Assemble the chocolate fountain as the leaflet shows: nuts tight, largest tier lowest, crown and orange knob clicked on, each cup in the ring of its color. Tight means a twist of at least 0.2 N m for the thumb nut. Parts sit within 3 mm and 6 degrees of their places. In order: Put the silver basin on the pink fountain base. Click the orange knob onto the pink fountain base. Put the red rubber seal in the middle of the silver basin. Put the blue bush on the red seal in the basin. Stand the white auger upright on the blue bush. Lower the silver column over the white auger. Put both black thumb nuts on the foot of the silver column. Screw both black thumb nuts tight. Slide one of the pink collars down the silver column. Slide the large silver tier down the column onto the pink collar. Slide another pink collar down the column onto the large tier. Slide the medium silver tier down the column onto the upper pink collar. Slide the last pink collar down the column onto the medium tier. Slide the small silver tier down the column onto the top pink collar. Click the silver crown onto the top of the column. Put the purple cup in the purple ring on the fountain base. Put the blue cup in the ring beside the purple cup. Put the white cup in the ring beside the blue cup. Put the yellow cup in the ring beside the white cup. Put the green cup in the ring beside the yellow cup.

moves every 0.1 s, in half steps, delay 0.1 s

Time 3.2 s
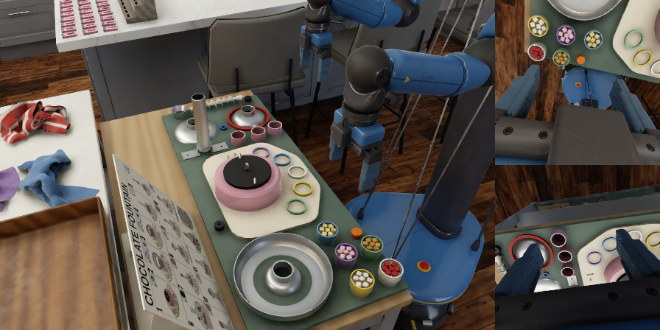C540 R547643528500600500541500409094e615609560 L551636407500600500459500591094e621595442

hold
B502500500
B506499499
B512497497
B519495496
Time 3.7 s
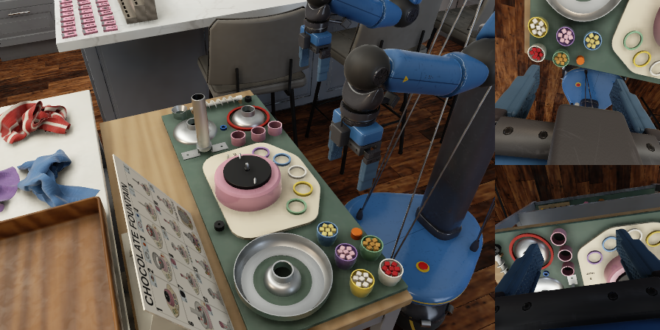C540 R545642528500600500540500408094e613609560 L548636407500600500460500592094e618595441

B524495496
B528494495
B530493494
B532493494
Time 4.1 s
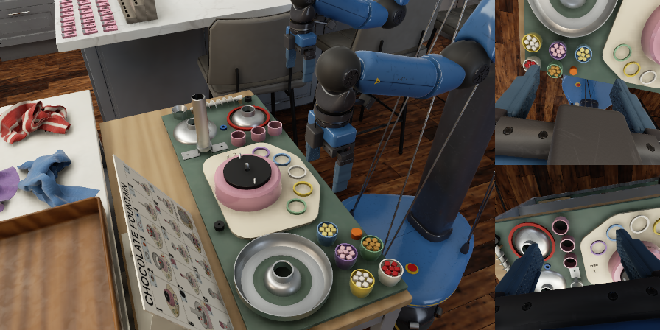C540 R532643527500600500539500408094e601609558 L534637406500600500461500592094e604595440

B531493494
L502498500 B530493494
B528494494
B525495495
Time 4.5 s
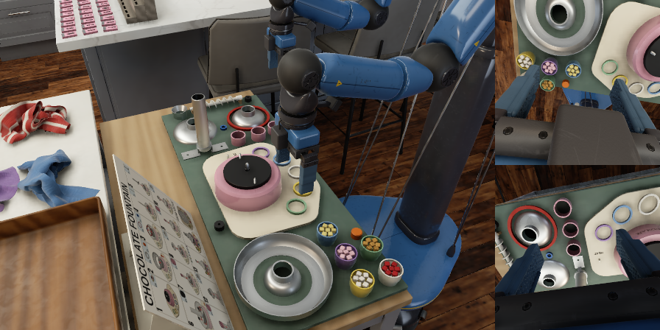C540 R519643527500600500537500407094e589609556 L518636406500600500463500593094e589595438

B520495496
B514496497
B508498498
hold
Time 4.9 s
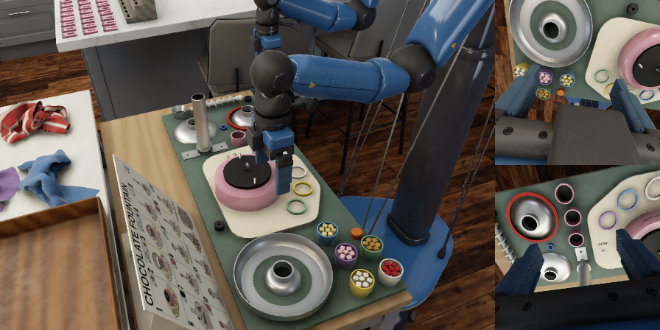C540 R511643527501600500536500407094e582609556 L510637406500600500464500593094e582594438

hold
hold
hold
R498500500
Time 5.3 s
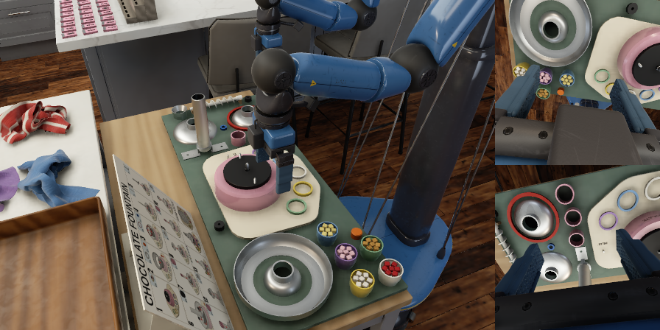C540 R513643527500600500536500407094e582609556 L511636406500600500464500593094e582595438

hold
hold
hold
hold
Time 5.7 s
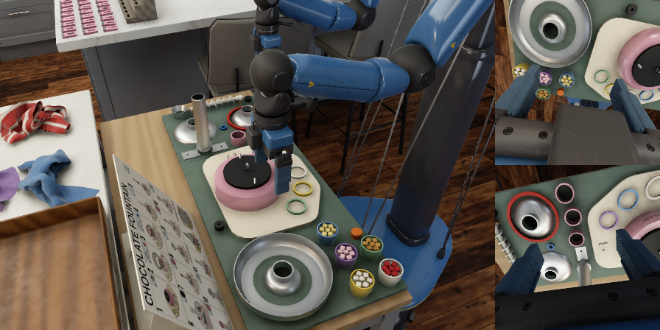C540 R512643527500600500536500407094e582609556 L510637406500600500464500593094e582595438

E505499
E523497
E544495
E553494
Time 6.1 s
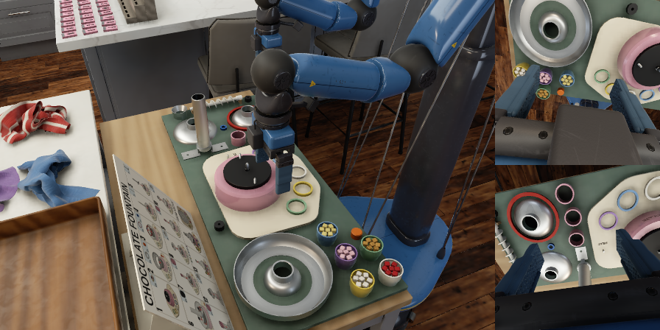C540 R512643527500600500536500407094e582609556 L510636406500600500464500593094e582595438

E542496
hold
hold
hold
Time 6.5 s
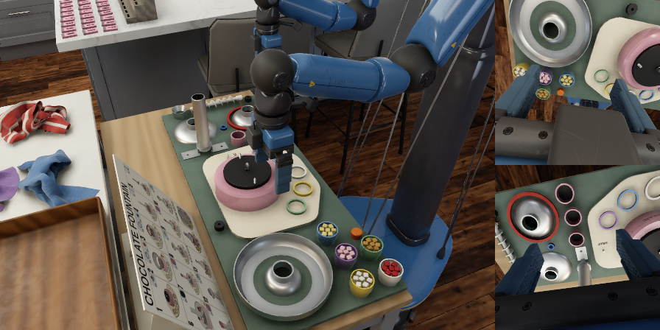C540 R512643527500600500536500407094e582609556 L510636406500600500464500593094e582595438

hold
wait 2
R484500496 L511504489500492500460
R464500488 L525510473500484500460
R433500478 L547522452500470500460
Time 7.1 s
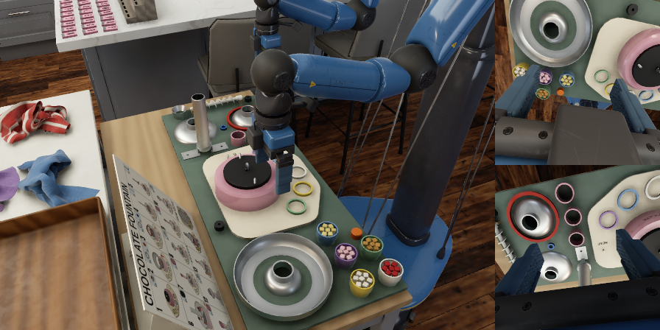C540 R511643527500600500536500407094e581609555 L511637405500600500462500592094e582595437

R408502471 L562530434502458501460
R396502468 L573536421502452501460
R398502469 L577536416500448500460
R423500477 L578536421500450500468
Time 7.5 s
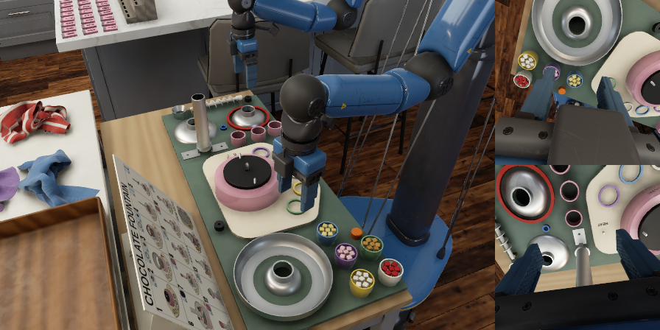C540 R493644521501600500536500407094e564606549 L524643392499600501437499577054e590598434

R454500486 L572532429500454500500
R481500495 L554522450500466500500
R496498499 L534512468497478501500
L515504484498490499500
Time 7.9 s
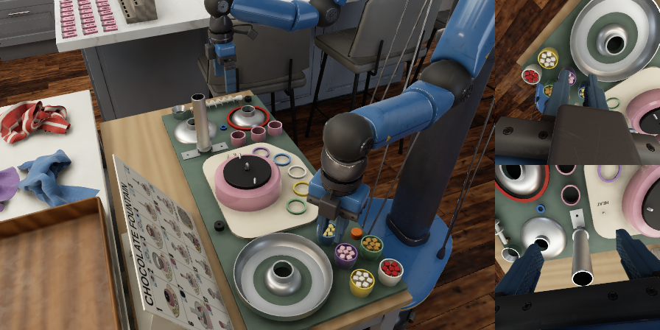C540 R481644517501600500536500407094e553601545 L539650376499600502415498552022e598600430

hold
hold
hold
hold
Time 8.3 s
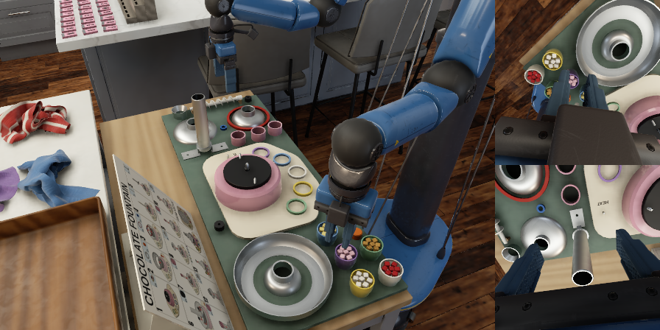C540 R481644517500600500536500407094e554601545 L541651374499600501412499548022e598600429

L502500501
R502498501
L502498501
L502498501
